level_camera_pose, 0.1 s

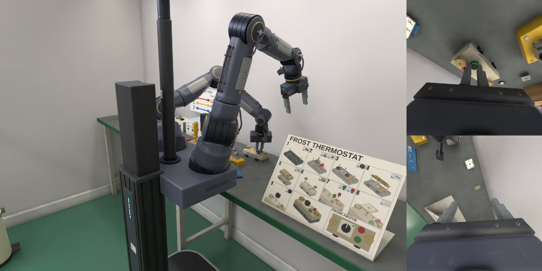R 412 251 1167, 28 94 20, 87 -33 37, 84. L 311 550 1402, 3 94 35, -100 0 8, 13. Base. Camera 612, 0 31 95, 100 0 0
R603563542528594520587467537084 L578638600503594535400500508013 B500500500

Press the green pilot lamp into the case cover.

L578638600503594535400500508008
